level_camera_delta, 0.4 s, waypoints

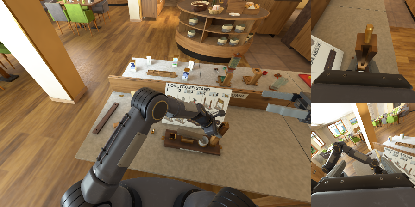R 348 283 266, -85 21 48, 53 31 79, 110. L 353 640 350, 70 70 -12, -17 0 -98, 30. Base. Camera 1584, 0 75 67, 100 0 0

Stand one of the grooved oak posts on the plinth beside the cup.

R500500500500500500500 L499503500500500502516 B500500500
